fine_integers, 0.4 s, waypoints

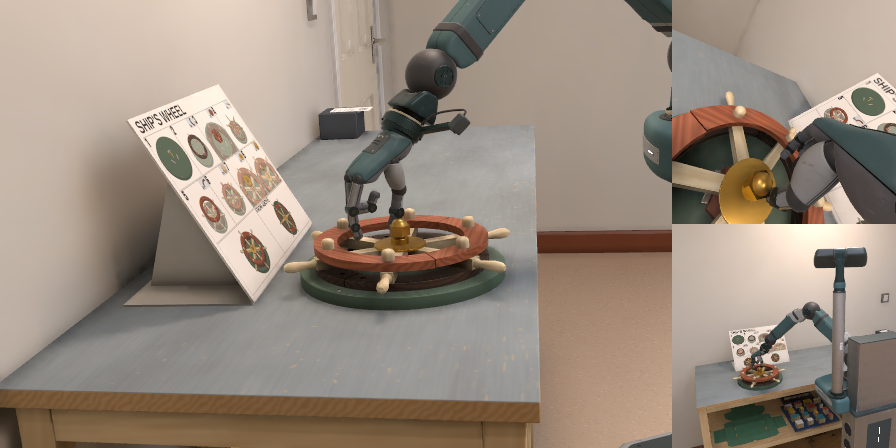R 570 412 76, 0 0 -100, 79 61 0, 28, tips 9 18 124, 15 78 126, 7 43 74. Base. Camera 339 1669 417, 22 -94 -25, -98 -21 -7
56978,41160,7561,-13858,-28180,46,2758,873,1794,12363,1488,7762,12586,655,4343,7399,0,0,0

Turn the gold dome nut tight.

54921,41399,7520,-13520,-28353,19,3517,1663,1134,12410,1488,7755,12588,656,4345,7411,2,0,7
